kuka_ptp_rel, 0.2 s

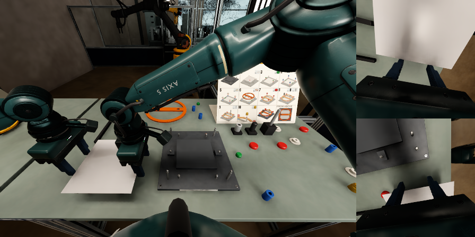R joints 124 -10 -113 95 -55 64 0, 324 110 926, 1 -2 -100, -100 0 -1, 60. L joints 87 78 -78 131 95 -99 -37, 325 310 929, -1 3 -100, -100 0 1, 60. Torso joints 323. Base. Head 0 38. Camera 115 1 1263, 79 0 -61, 0 -100 0

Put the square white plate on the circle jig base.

R: PTP_REL {A1 1.61, A2 6.52, A3 -0.93, A4 5.20, A5 -0.39, A6 0.08, A7 -1.89}
L: PTP_REL {A1 1.51, A2 -7.82, A3 0.65, A4 -1.00, A5 1.50, A6 -1.56, A7 7.05}
SET_torso({t1 -1.5})
